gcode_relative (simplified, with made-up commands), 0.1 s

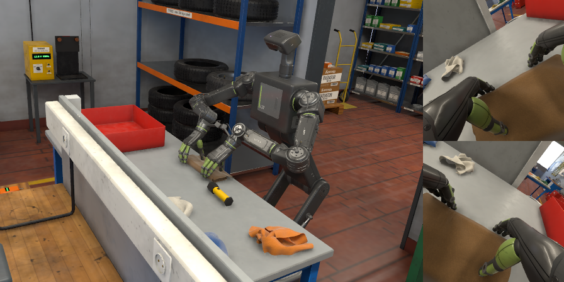R 457 -83 871, 0 17 -98, 100 5 1, 87, tips 15 -3 125, 21 98 126, 4 99 125, -13 99 122, -28 100 105. L 446 65 872, 0 -18 -98, -100 -4 0, 86, tips 15 3 125, 21 -96 127, 4 -100 126, -13 -99 121, -28 -98 105. Base. Camera 1422 1482 1670, -52 -77 -36, -84 53 8

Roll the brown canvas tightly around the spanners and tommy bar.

T1 G91 G1 X0.5 Y0.0 Z-0.5 A0.0 B0.0 C0.0 S84.0
T1 M100 (thumb) 0.0 -2.0 -1.1
T1 M100 (index) 0.0 1.9 -0.3
T1 M100 (ring) 0.0 -2.5 0.0
T1 M100 (little) -0.1 -2.2 0.8
T2 G91 G1 X-0.1 Y-0.1 Z-0.9 A0.0 B0.0 C0.0 S57.5
T2 M100 (thumb) 0.0 -4.4 0.3
T2 M100 (index) -0.1 2.6 0.4
T2 M100 (middle) 0.0 1.3 0.0
T2 M100 (ring) 0.0 2.0 0.0
T2 M100 (little) 0.1 1.6 0.6
